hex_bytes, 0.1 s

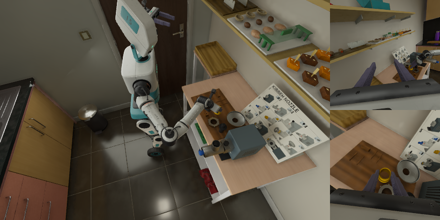R 289 960 656, 52 79 33, 63 -9 -77, 43. L -14 552 1138, 89 17 -42, -43 6 -90, 69. Base. Camera 1075, -8 82 57, 100 10 0

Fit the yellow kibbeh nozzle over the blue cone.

76583076B7AE85173DBEC800800800800800800767800800800
